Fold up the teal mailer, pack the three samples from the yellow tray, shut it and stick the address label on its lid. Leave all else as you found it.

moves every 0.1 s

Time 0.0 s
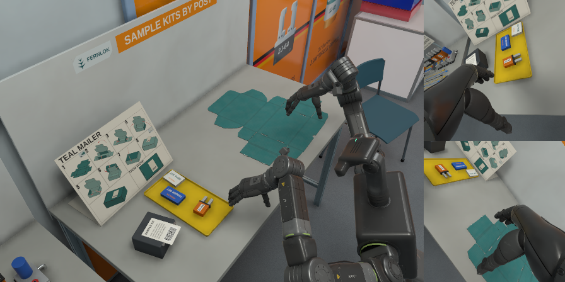C542 R585711523500600500403500525096t515488623i521606624m504606625r487607622l472604602e640717564 L529741444500600500597500475096t515512623i521394624m504394625r487393622l472396602e559719363

R501499499 L501499499
R502497499 L501497499
R503492499e501494500 L502492499e497500502
R504486498500500501500e503488499 L503485499500500501500e497498503
R504481498e504483499 L504480499e499493503
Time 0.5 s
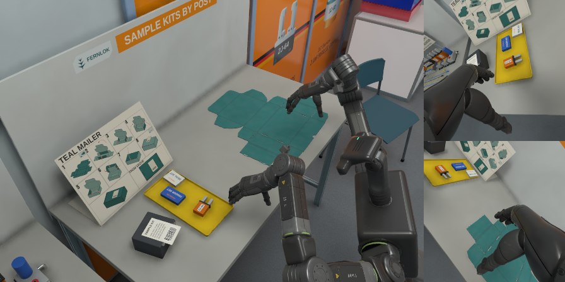C542 R586708523499600500403500525096t515488623i521606624m504606625r487607622l472604602e641714564 L530738444500600500597500475096t515512623i521394624m504394625r487393622l472396602e558718364

R503478498e501481499 L503478498e500489503
R502474499e500477498 L502473499e503484504
R501471499501500501500e498476496 L501471499e503482505
R501474499e499478497 L501474499500500501500e504483504
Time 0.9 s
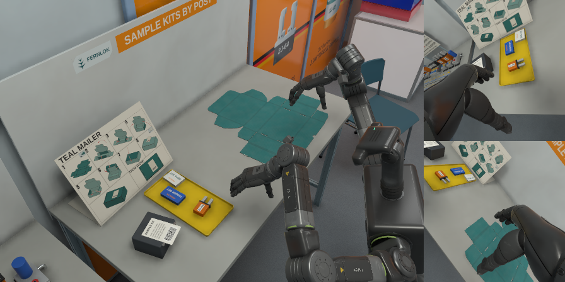C542 R587698523499600500403499525096t515488623i521606624m504606625r487607622l472604602e641705563 L531727444499600500597501475096t515512623i521394624m504394625r487393622l472396602e559712366

R501477498e501479498 L500478499e504484502
R501478499e502479498 L501478499e505482502
R501477499500500500500e501479498 L501477499e505482503
R500477499e502478498 L501476499e505481503
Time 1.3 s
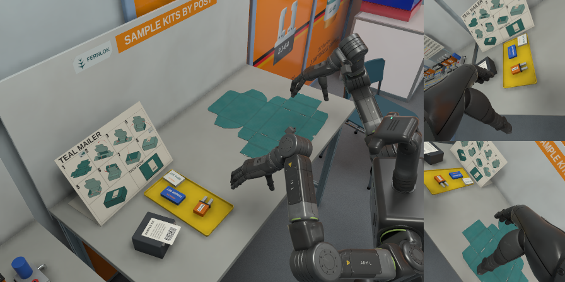C542 R587689523498600500403498525096t515488623i521606624m504606625r487607622l472604602e642696562 L531718444498600500597501475096t515512623i521394624m504394625r487393622l472396602e561705367

R500476499e503477498 L500476499e505481502
R501476499e502478498 L501477499e505481502
R500475499e502478497 L500477499e505481503
R500479499e502480498 L500480499e504483502
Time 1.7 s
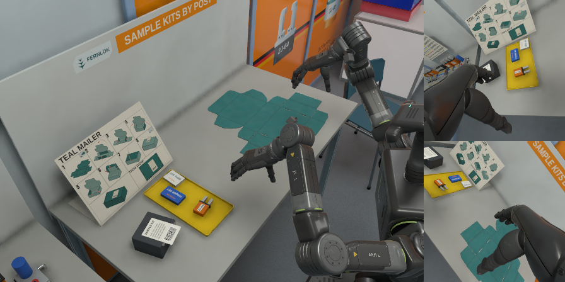C542 R587679523498600500403498525096t515488623i521606624m504606625r487607622l472604602e643687561 L530708444498600500597502475096t515512623i521394624m504394625r487393622l472396602e564696368

R500480499e501481498 L500480499e504483502
R500479499500500500500e502480498 L500478499e504482502
R500479499e502480498 L501479499e504483503
R500479499e501480498 L501480499500500499500e503484503
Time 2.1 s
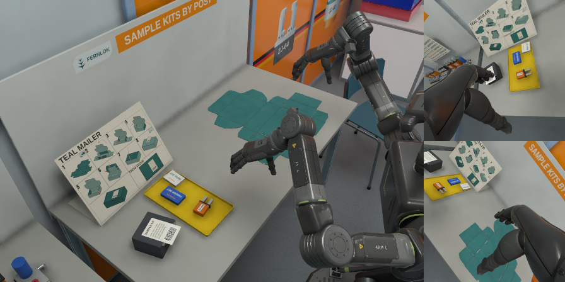C542 R586671523499600500403499525096t515488623i521606624m504606625r487607622l472604602e644679560 L530700444498600500597501475096t515512623i521394624m504394625r487393622l472396602e565690369

R501478499e501480498 L500479499e503483503
R500478499e501480498 L500478499e503483503
R500480499e500481498 L500480500e502484503
R500478499500500500500e499480498 L500479499e502484503
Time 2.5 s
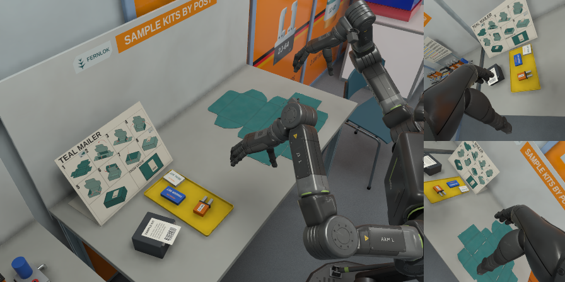C542 R586663523499600500403499525096t515488623i521606624m504606625r487607622l472604602e644671559 L530692444500600500597500475096t515512623i521394624m504394625r487393622l472396602e567683370

R500477499e499479498 L500478499e502484503
R500476499e499478497 L500476499e501483504
R500478498e499479498 L500479499e501486505
R500482499500500499500e500481500 L500482499e500488504
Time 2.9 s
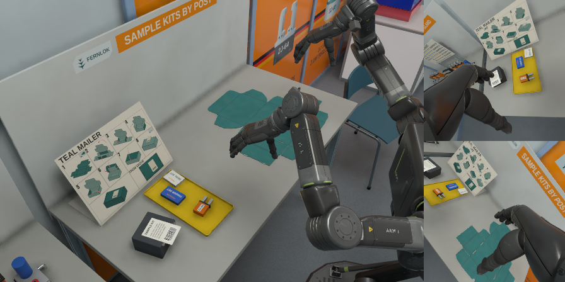C542 R585654523499600500403499525096t515488623i521606624m504606625r487607622l472604602e643663558 L530684444499600500597501475096t515512623i521394624m504394625r487393622l472396602e567676372

R500486499e502484501 L500487499e499492503
R500491499e501490501 L501492499e499498504
L501497499500500499500e498502505
hold
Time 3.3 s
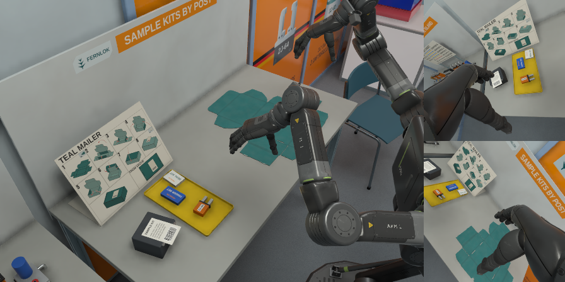C542 R585650524500600500403500525096t515488623i521606624m504606625r487607622l472604602e644658559 L529681444500600500597500475096t515512623i521394624m504394625r487393622l472396602e567675373

hold
hold
hold
hold
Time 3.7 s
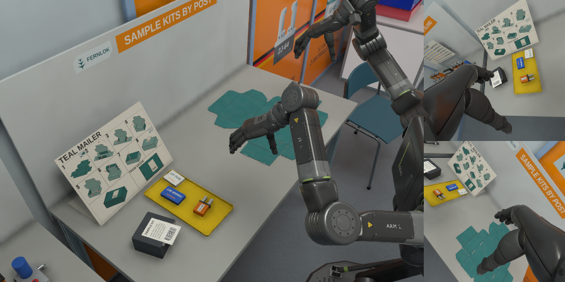C542 R585650524500600500403500525096t515488623i521606624m504606625r487607622l472604602e644658558 L529680444500600500597500475096t515512623i521394624m504394625r487393622l472396602e567675373

R501499499 B501497498
B502490494
B505481489
B507472483
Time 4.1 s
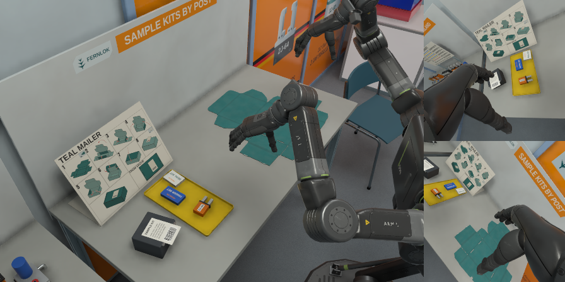C542 R586650527500600500404500527096t515488623i521606624m504606625r487607622l472604602e646658563 L529680449500600500596500474096t515512623i521394624m504394625r487393622l472396602e566675379

B509464478
B510456474
B512450470
B513444466
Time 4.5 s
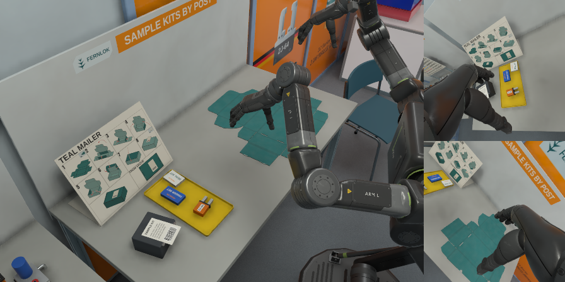C542 R594650552500600500406500534096t515488623i521606624m504606625r487607622l472604602e656658582 L531680478500600500594500467096t515512623i521394624m504394625r487393622l472396602e562675404

B514441464
B514437463
B514437462
B514436461
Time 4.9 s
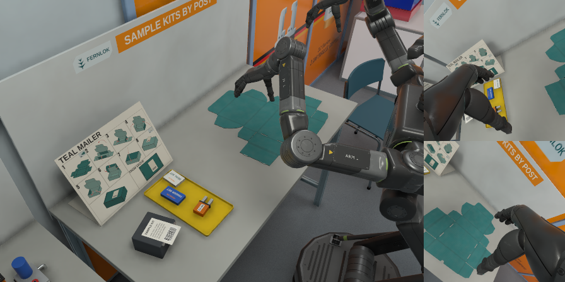C542 R607650585500600500410500543096t515488623i521606624m504606625r487607622l472604602e672658608 L537680518500600500590499457096t515512623i521394624m504394625r487393622l472396602e561675441

B515437462
B514440465
B513445467
B511450470
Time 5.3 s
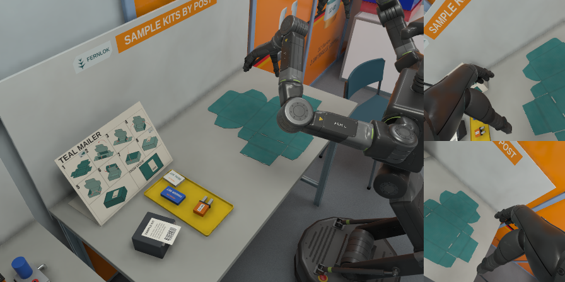C542 R625651616500600499415500553096t515488623i521606624m504606625r487607622l472604602e691658632 L548680557500600499585499448096t515512623i521394624m504394625r487393622l472396602e563675477

B510457474
L500499495 B509464479
B507473484
B505482489
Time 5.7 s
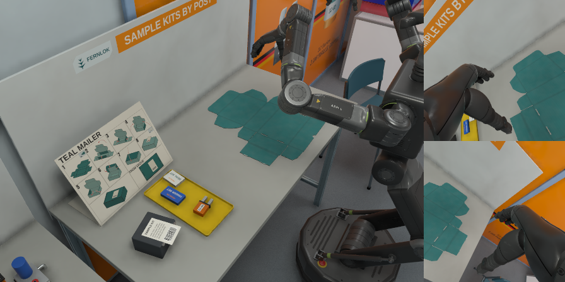C542 R637650634500600500419500558096t515488623i521606624m504606625r487607622l472604602e704658645 L557680580500600499582500442096t515512623i521394624m504394625r487393622l472396602e566675499

B502491494
hold
hold
hold
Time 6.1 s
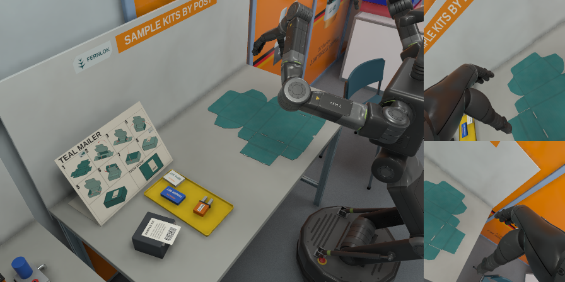C542 R639650636500600500419500559096t515488623i521606624m504606625r487607622l472604602e706658647 L558680582500600500581500441096t515512623i521394624m504394625r487393622l472396602e567675502

hold
hold
hold
hold
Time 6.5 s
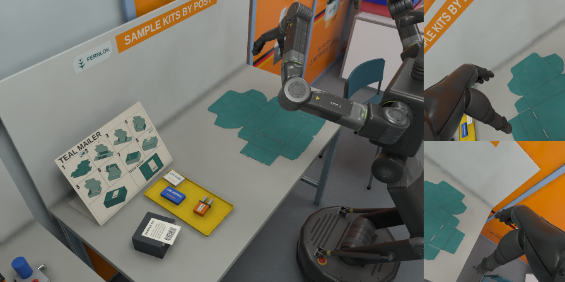C542 R639650637500600500419500559096t515488623i521606624m504606625r487607622l472604602e707658647 L558680583500600500581500441096t515512623i521394624m504394625r487393622l472396602e567675503

hold
hold
hold
hold
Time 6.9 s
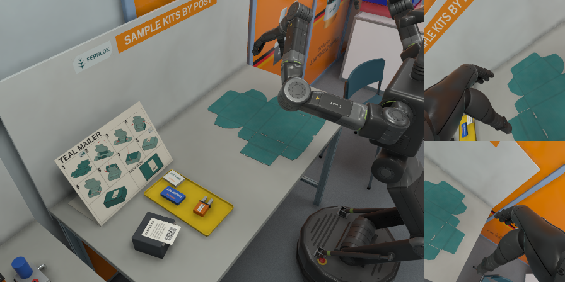C542 R639650636500600500419500559096t515488623i521606624m504606625r487607622l472604602e707658647 L558680583500600500581500441096t515512623i521394624m504394625r487393622l472396602e567675503

R500500498499500500500
R498501496497499501500
R495502492495498502500
R492503489492498503500
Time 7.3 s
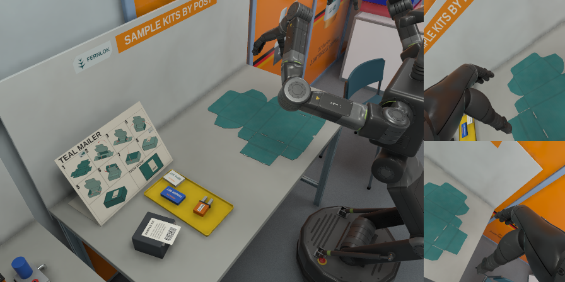C542 R638651635499600496418501558096t515488623i521606624m504606625r487607622l472604602e706659648 L558680583500600500581500441096t515512623i521394624m504394625r487393622l472396602e567675503

R490504485489497503500e500502501
R488505483486497503500e501504502
R487504479483497504500e500507503
R486504475479497505500e499509504
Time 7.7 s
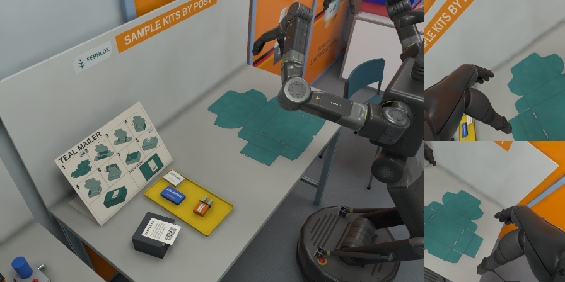C542 R633653628494597478416507554096t515488623i521606624m504606625r487607622l472604602e706661648 L558680583500600500581500441096t515512623i521394624m504394625r487393622l472396602e567675503

R486502472475497505500e500510504
R486500470472497504500e500511504
R487496468468498503500e499511504
R488490466464499502500e499514505
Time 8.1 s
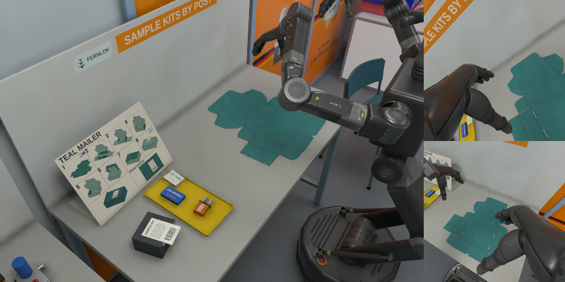C542 R626653615488581442413520545096t515488623i521606624m504606625r487607622l472604602e706665650 L558680583500600500581500441096t515512623i521394624m504394625r487393622l472396602e567675503

R489483468460500500500e501514505
R490477471456501498500e501515505
R491471477452502496500e501516505
R491465485449503493500e501518505
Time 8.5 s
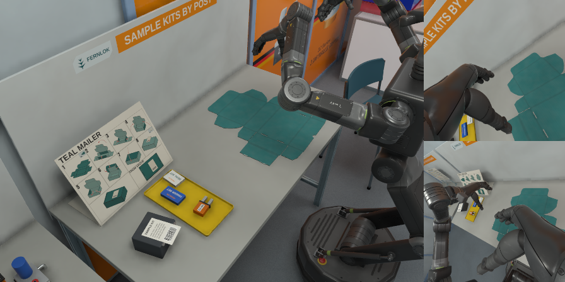C542 R621643603487534407413541527096t515488623i521606624m504606625r487607622l472604602e706671652 L558680583500600500581500441096t515512623i521394624m504394625r487393622l472396602e567675503

R490460496445503490500e501516504
R488456508443503487500e502517504
R486457521442503484500e502517504
R488462528444501485500e504517504
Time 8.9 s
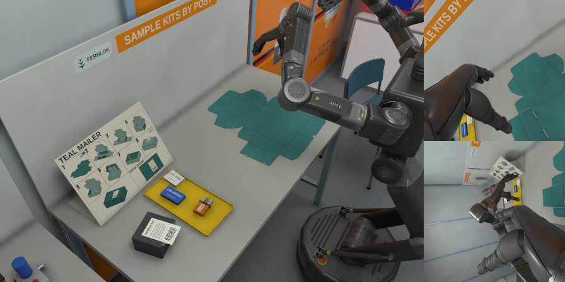C542 R616623606482460410421560489096t515488623i521606624m504606625r487607622l472604602e706677653 L558680583500600500581500441096t515512623i521394624m504394625r487393622l472396602e567675503

R492471528450499487500e508514503
R495479525456498490500e508514503
R495487525461498490500e510510502
R492494527462499489500e510511502
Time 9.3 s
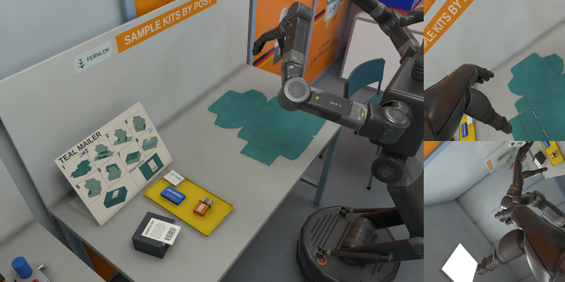C542 R613612619475416451429550450096t515488623i521606624m504606625r487607622l472604602e710682654 L558680583500600500581500441096t515512623i521394624m504394625r487393622l472396602e567674503

R487504531463500486500e510510501
R483513533463501483500e510509501
R480524534464502480500e511510501
R480534532465502478500e511509501
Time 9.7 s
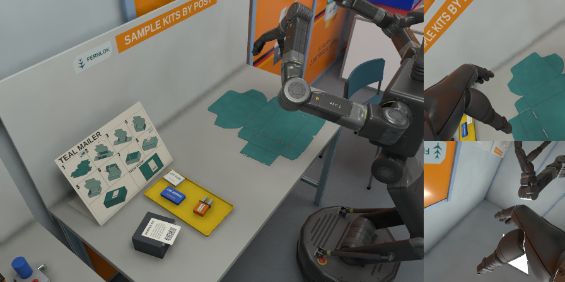C542 R606617635457410500436531429096t515488623i521606624m504606625r487607622l472604602e714686655 L558680583500600500581500441096t515512623i521394624m504394625r487393622l472396602e567675503

R479544528467501476500e511509501
R480554523468501473500e512507501
R482562516469500471500e510507500
R486567509470499470500e512506500
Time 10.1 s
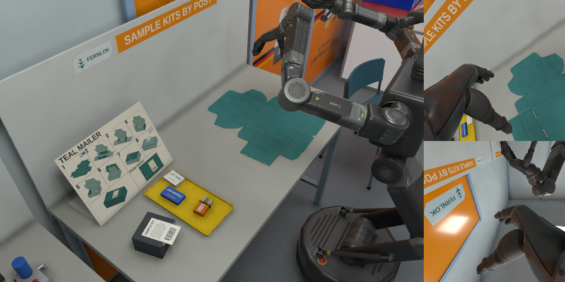C542 R598640648430439538443515419096t515488623i521606624m504606625r487607622l472604602e719690655 L558681583500600500581499441096t515512623i521394624m504394625r487393622l472396602e567675503

R489573503471498468500e510506500
R492586498470498464500
R497596491469497460500
R504600486468497457500
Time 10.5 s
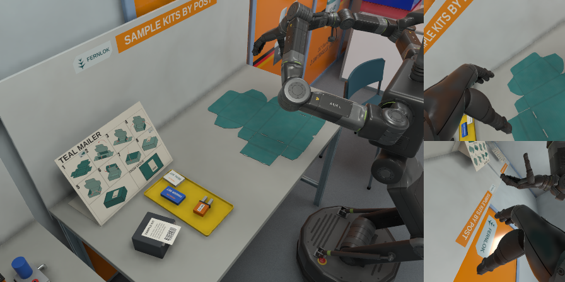C542 R593677649414498550450502414096t515488623i521606624m504606625r487607622l472604602e722692654 L558680583500600500581500441096t515512623i521394624m504394625r487393622l472396602e567675503

R513597481470498457500e499504500
R521590476472498458500e496504500
R528578473475498461500e496504500
R533568472477498464500e495506500
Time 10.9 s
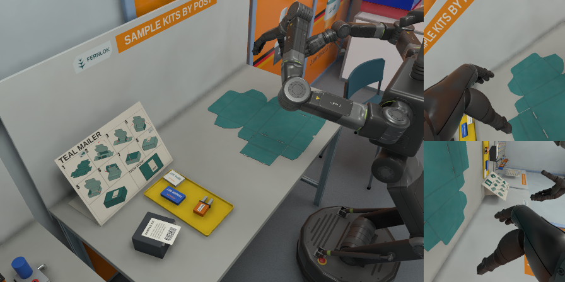C542 R601716640430562535451493413096t515488623i521606624m504606625r487607622l472604602e721694654 L558680583500600500581500441096t515512623i521394624m504394625r487393622l472396602e567675503

R536557472480498466500e495506500
R536545473482498469500e495506500
R534535475484498472500e495505500
R532528477486498476500e495504500
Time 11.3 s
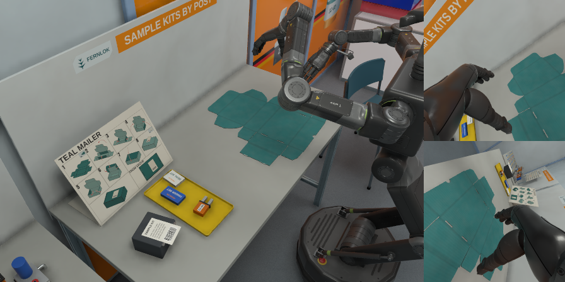C542 R616738627463592510449489414096t515488623i521606624m504606625r487607622l472604602e720697654 L558680583500600500581500441096t515512623i521394624m504394625r487393622l472396602e567675503

R530521479489497479500e496503500
R527515482490497482500e496503500
R521509486492498486500e497501500
R517507489494499489500
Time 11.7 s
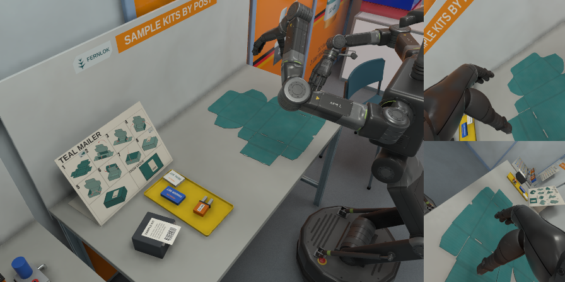C542 R628746619487599494450488414096t515488623i521606624m504606625r487607622l472604602e719698654 L558680583500600500581500441096t515512623i521394624m504394625r487393622l472396602e567675503

R511503492496499492500
R506502495
R502500498
hold
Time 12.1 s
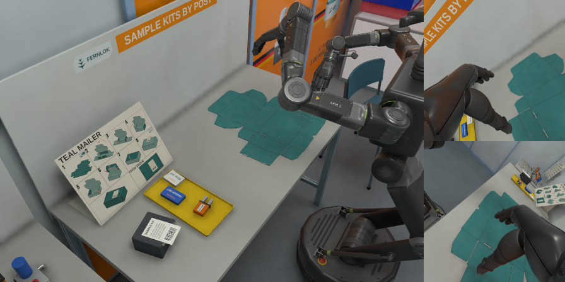C542 R631747617494599490450488414096t515488623i521606624m504606625r487607622l472604602e719698654 L558680583500600500581500441096t515512623i521394624m504394625r487393622l472396602e567675503

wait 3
R501498498
hold
R500498498
R500498498
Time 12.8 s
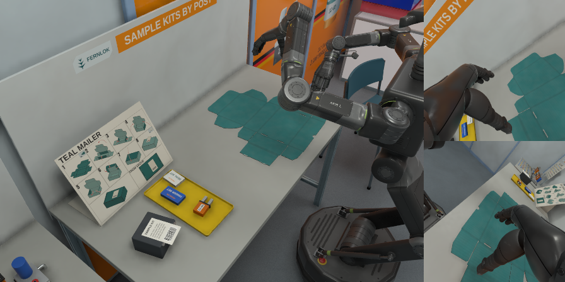C542 R631747617494599490449488414096t515488623i521606624m504606625r487607622l472604602e719698654 L558680583500600500581500441096t515512623i521394624m504394625r487393622l472396602e567675503

hold
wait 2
Lt509495502i500496498m500499500
Lt540471500i502488494m500489498r500496499l500499500
Lt559440485i504472483m500473493r498485494l497496497
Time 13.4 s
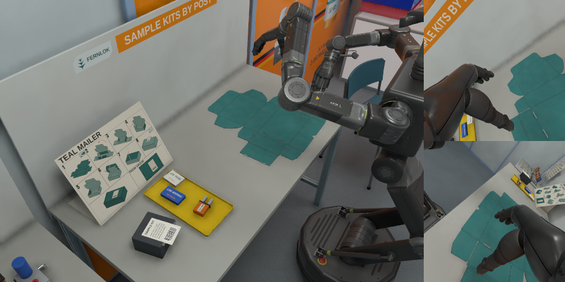C542 R631747617494599490450488414096t515488623i521606624m504606625r487607622l472604602e719698654 L558680583500600500581500441096t528506625i521393624m504391625r487392621l472396602e567675503

Lt549415465i505464474m500465486r497476489l493489491
Lt507411452i504470476m500470483r496473484l490483485
Lt483438464i502486486r497482487l491486487
Lt483471482m500491492r498491492l494490489
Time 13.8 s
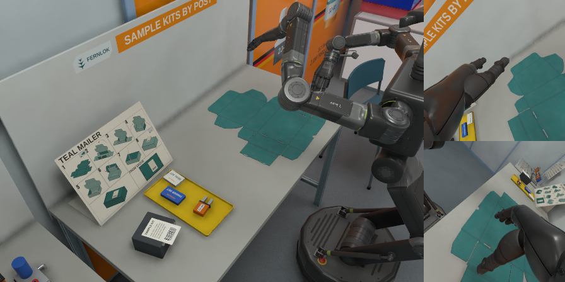C542 R631747617494599490449488414096t515488623i521606624m504606625r487607622l472604602e719698654 L558680583500600500581500441037t569407581i526357598m504354609r484364606l464383593e567675503

Lt489492497i501502502m501499500r499496496l497496496
Lt495504507i502511510m501534518r500513509l499500500
Lt489511513i503518516m501589509r503560518l503531515
Lt483517515i502527519m501604465r507597489l513572505
